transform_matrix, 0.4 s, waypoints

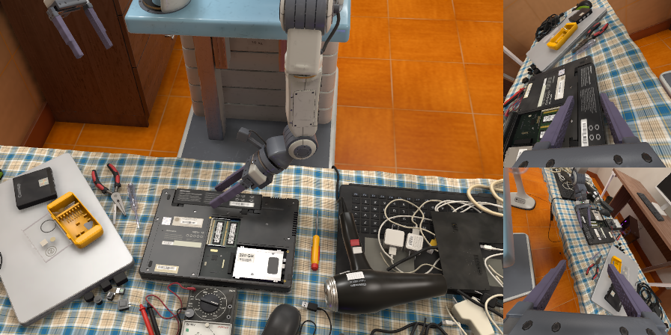R 473 -312 895, 53 54 -66, 85 -40 35, 80. L 692 -4 662, 20 -75 -63, -95 0 -30, 51. Camera 1409 212 1655, -63 -12 -77, -13 99 -4
right matrix: 0.077 0.847 0.526 0.473 0.741 -0.402 0.538 -0.312 0.667 0.348 -0.659 0.895; gripper: 0.080
left matrix: -0.230 -0.953 0.198 0.692 -0.664 0.005 -0.748 -0.004 0.711 -0.304 -0.634 0.662; gripper: 0.051

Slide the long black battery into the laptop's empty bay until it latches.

left matrix: -0.171 -0.973 0.152 0.668 -0.662 0.000 -0.749 -0.003 0.729 -0.229 -0.645 0.660
